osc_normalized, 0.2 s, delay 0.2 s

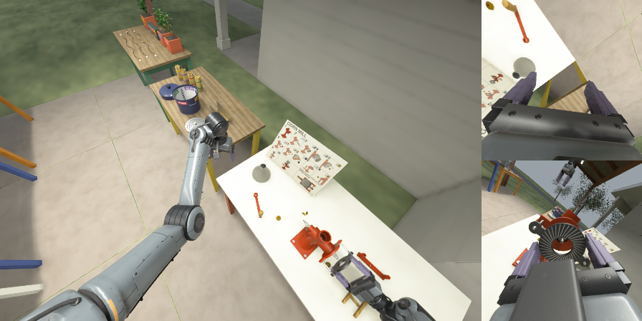R 304 -407 192, 59 81 6, 50 -42 75, 89. L 620 194 355, 0 0 -100, 0 100 0, 94. Base. Camera 227 15 991, 52 12 -85, 22 -98 0

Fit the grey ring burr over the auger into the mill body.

[0.029, 0.036, 0.001, 0.000, 0.000, 0.000, -0.69, 0.000, 0.000, 0.000, 0.000, 0.000, 0.000, -1.00, 0.000, 0.000, 0.000]
